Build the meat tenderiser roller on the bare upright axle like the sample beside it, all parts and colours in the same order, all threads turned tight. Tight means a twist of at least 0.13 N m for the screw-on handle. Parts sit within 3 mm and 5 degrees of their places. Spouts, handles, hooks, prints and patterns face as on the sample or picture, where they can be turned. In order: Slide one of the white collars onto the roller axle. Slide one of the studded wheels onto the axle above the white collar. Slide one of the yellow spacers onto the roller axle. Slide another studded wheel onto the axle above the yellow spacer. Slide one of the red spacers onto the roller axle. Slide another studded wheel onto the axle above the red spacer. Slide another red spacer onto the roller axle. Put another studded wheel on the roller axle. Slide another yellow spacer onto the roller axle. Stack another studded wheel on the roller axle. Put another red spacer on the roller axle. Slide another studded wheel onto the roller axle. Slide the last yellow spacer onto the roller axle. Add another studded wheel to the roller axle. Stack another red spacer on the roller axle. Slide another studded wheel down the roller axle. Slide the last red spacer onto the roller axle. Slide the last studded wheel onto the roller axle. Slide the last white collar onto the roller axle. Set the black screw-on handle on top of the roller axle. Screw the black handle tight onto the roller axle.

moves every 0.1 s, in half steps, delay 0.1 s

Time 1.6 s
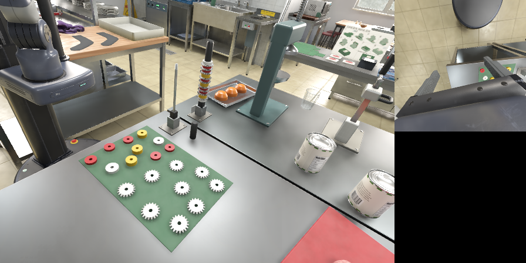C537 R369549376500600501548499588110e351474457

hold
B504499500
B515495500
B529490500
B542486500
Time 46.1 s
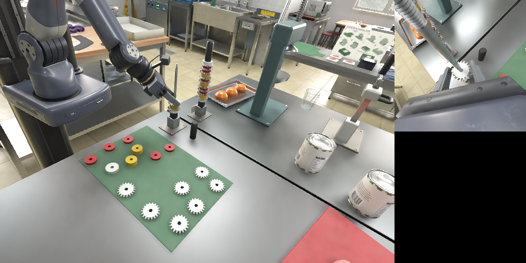C537 R493595426567571524534500406047e413481428

R498500501500492500510
hold
R499498498500498500500
hold
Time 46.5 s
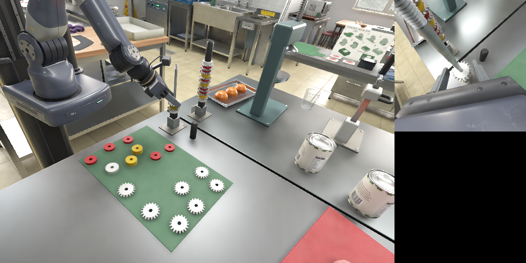C537 R493595427565571527538500408057e414481428

hold
hold
R486494496
R473488488
R463484483
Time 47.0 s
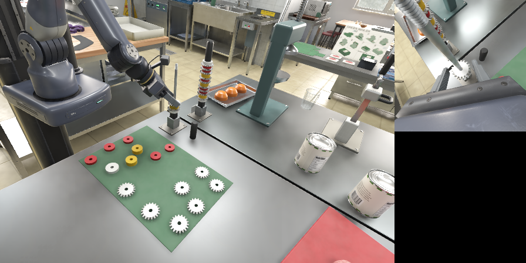C537 R490594425565571527538500408057e411480428

R464486477
R473496460
R482510442500500500493
R495530427
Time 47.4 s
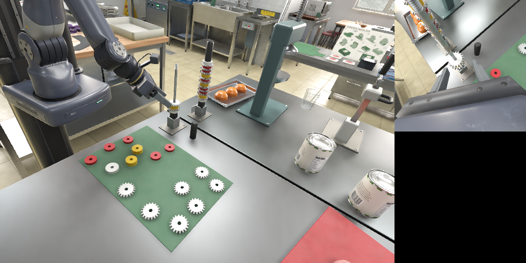C537 R485593417566570527538500408053e408480424

R508546420500498500493
R519560421
R525566432
R528562445500500500500
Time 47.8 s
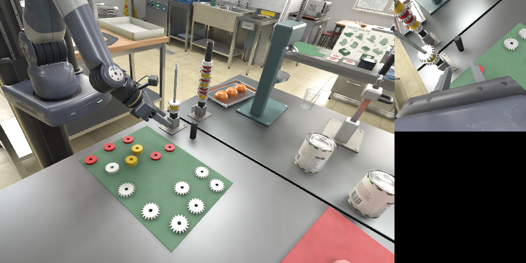C537 R488606400565570528539500408046e419490409

R528554458
R520540474
R510526487
R502510496
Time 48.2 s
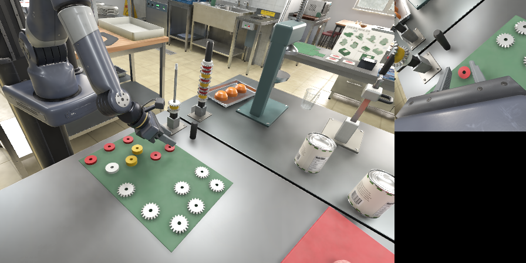C537 R493615394565570528539500408046e425498402

hold
hold
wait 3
R498514501
R498528501
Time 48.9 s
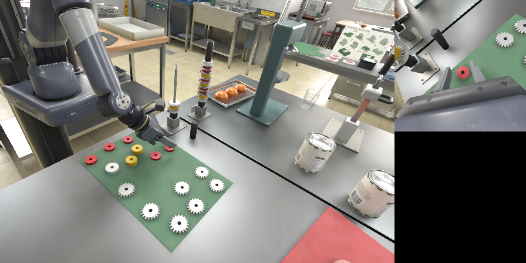C537 R493616394565570528539500408046e426499401

R500530500
R499522498
R497514500
hold
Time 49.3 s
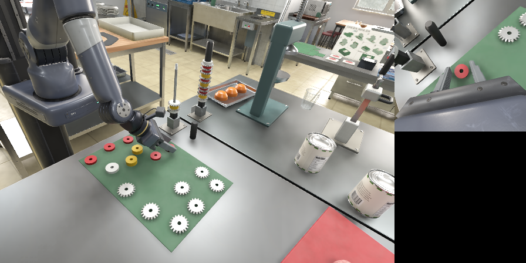C537 R493622394565570528539500408046e429503399

hold
R498498501500500500485
hold
hold
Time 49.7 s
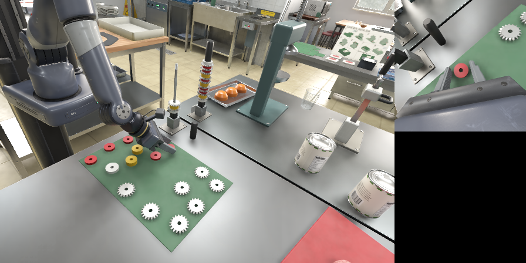C537 R493622394565570528539500408036e429503399

hold
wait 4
R500484500
R498464501
R497436505
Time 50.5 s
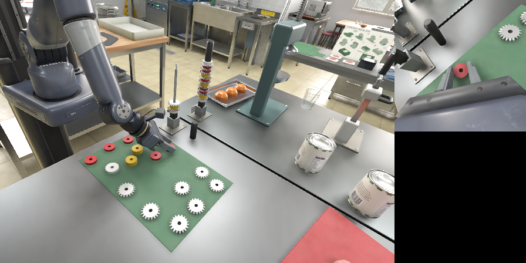C537 R493620394565570528539500408034e427500401

R495412509
R492400516
R492396522
R493398526
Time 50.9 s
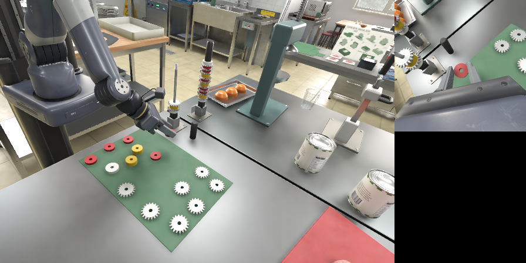C537 R492598397565571528539500408034e416487412

R494398528
R495400532
R495400535
R496402539
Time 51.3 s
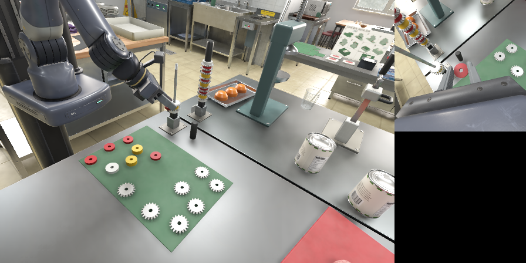C537 R491579403565571528539500408034e402478425

R499404547
R502414554
R505422560
R507446563
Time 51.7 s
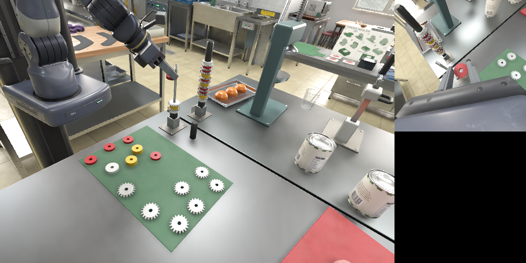C537 R491559414565571528539500408034e389473436

R509472562
R506498546
R504514527
R502516512
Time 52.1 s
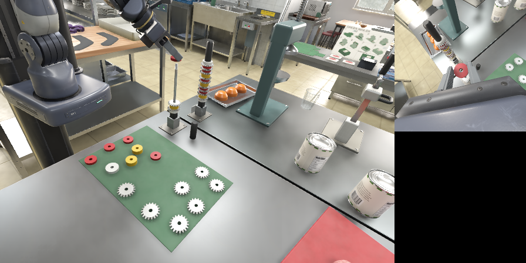C537 R493555426565571528539500408034e387473439

R500514503
R497514500
R499512498
hold
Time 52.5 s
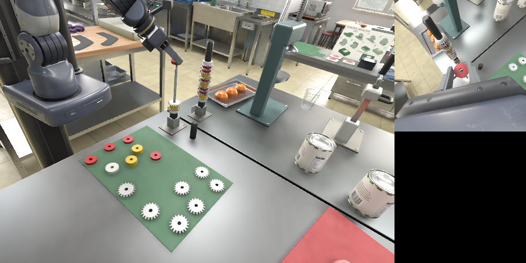C537 R493558427565571528540500408034e388473438

hold
hold
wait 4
R500516500
R500538500
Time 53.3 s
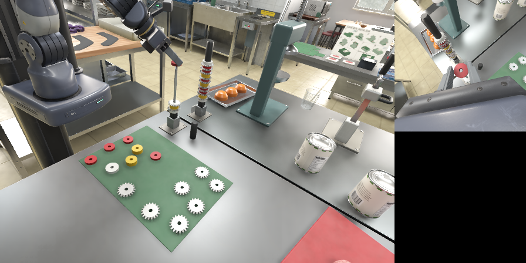C537 R493559426565571528540500408034e389473438

R498570501
R497594500
R497616500498500501506
R499604498
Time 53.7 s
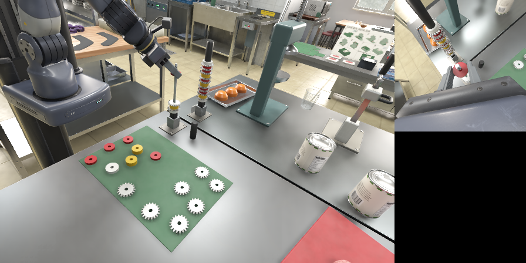C537 R493575427565570528540500408034e401476433

R499586498500500500500
R499564498
R497538500
R497518500500500500510
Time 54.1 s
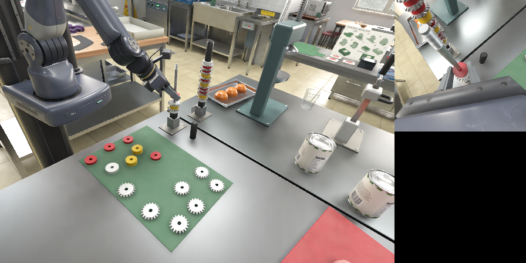C537 R493592426565571528540500408034e412481428

hold
hold
hold
hold
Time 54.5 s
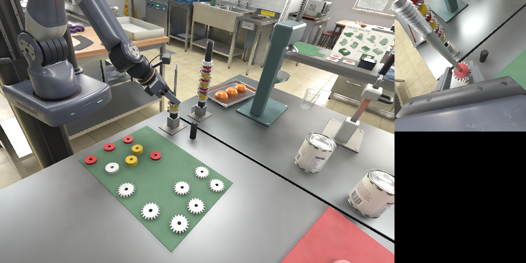C537 R493594426565571528539500408044e413481428

hold
R485494494
R472488487
R464484480
R463488473500500500504
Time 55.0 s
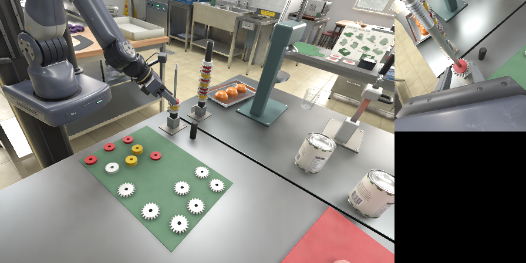C537 R488592424565570528539500408044e408479428

R467502449
R470516424500500500508
R473528409
R476532402
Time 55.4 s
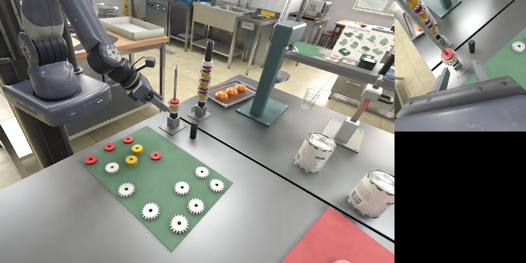C537 R482594409565570528539500408056e408481419

R477534401
R477534401
R477534401
R476532402498500501503
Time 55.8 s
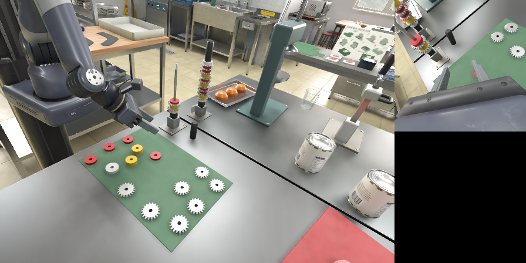C537 R477602387565570528540500408056e410488404

R474530400
R473530399
R474528400
R476528402
